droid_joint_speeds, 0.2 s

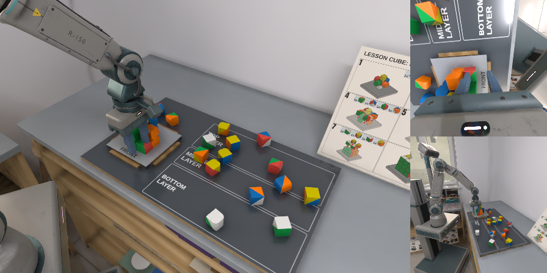R joints -33 10 -6 126 2 43 84, 393 176 847, 2 1 -100, -84 -54 -2, 38. Torso joints 377. Camera 325 -405 1351, 31 70 -65, 92 -40 1

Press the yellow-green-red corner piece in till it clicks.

[0.00, 0.00, 0.00, 0.00, 0.00, 0.00, 0.00, 0.65, -0.001]
